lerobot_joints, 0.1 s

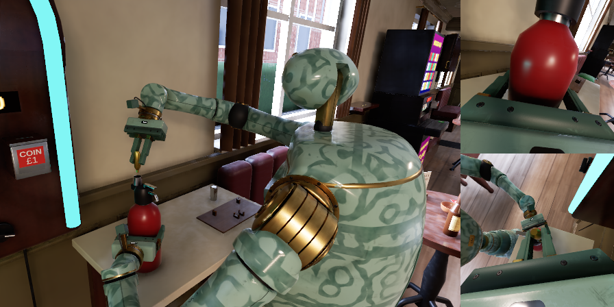R joints 101 19 -81 66 -86 95 98, 535 4 342, -14 62 -78, 98 22 0, 17. L joints 38 31 -56 86 -40 30 -113, 515 7 123, 37 -93 0, -93 -37 0, 93. Torso joints 383. Base. Camera 3 649 647, 35 -88 -32, -92 -38 6
{"right_j1.pos": 100.9, "right_j2.pos": 18.6, "right_j3.pos": -80.5, "right_j4.pos": 66.1, "right_j5.pos": -86.4, "right_j6.pos": 94.8, "right_j7.pos": 97.7, "right_grip.pos": 15, "left_j1.pos": 37.7, "left_j2.pos": 30.6, "left_j3.pos": -56.4, "left_j4.pos": 85.9, "left_j5.pos": -40.3, "left_j6.pos": 30.4, "left_j7.pos": -113.0, "left_grip.pos": 84, "t1.pos": 383.5, "forward.pos": 0.0, "left.pos": 0.0, "turn_left.pos": 0.0}

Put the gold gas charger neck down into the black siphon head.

{"right_j1.pos": 100.9, "right_j2.pos": 18.7, "right_j3.pos": -80.5, "right_j4.pos": 66.2, "right_j5.pos": -86.3, "right_j6.pos": 94.7, "right_j7.pos": 97.6, "right_grip.pos": 9, "left_j1.pos": 37.4, "left_j2.pos": 30.5, "left_j3.pos": -56.3, "left_j4.pos": 85.7, "left_j5.pos": -40.4, "left_j6.pos": 30.6, "left_j7.pos": -113.5, "left_grip.pos": 75, "t1.pos": 383.4, "forward.pos": 0.0, "left.pos": 0.0, "turn_left.pos": 0.0}
